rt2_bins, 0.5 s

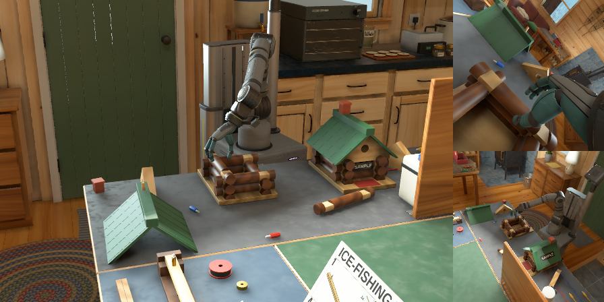R 343 -309 920, 2 0 -100, -15 -99 0, 47, tips 12 9 104, 17 69 106, 3 69 105. Base. Camera 1806 -1110 1573, -82 46 -35, 49 87 0

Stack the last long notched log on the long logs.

0 169 169 142 137 128 198 103 128 128 128 128 128 128 128 128 128 128 128 128
